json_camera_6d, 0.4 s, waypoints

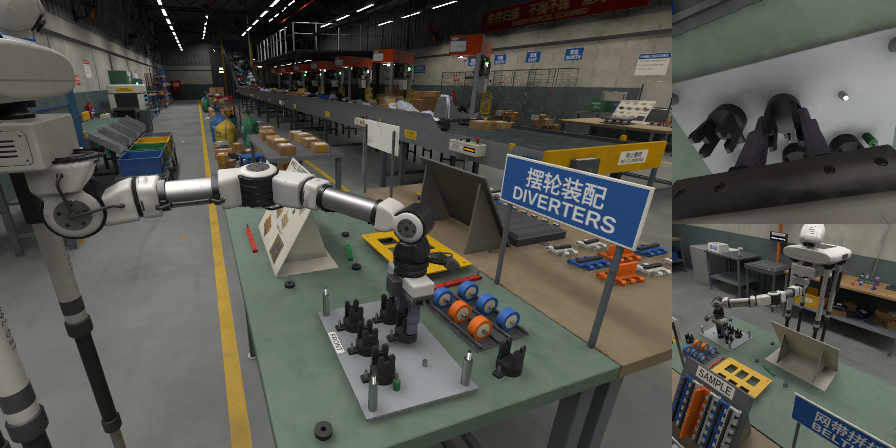R 150 207 782, 1 94 35, 30 33 -89, 35. Base. Camera 534, -1 -93 -36
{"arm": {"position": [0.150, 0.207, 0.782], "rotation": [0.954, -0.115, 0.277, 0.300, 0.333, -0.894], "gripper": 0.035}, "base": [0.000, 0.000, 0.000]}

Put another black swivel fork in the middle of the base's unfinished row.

{"arm": {"position": [0.150, 0.216, 0.785], "rotation": [0.954, -0.119, 0.276, 0.300, 0.341, -0.891], "gripper": 0.000}, "base": [-0.001, 0.000, 0.000]}
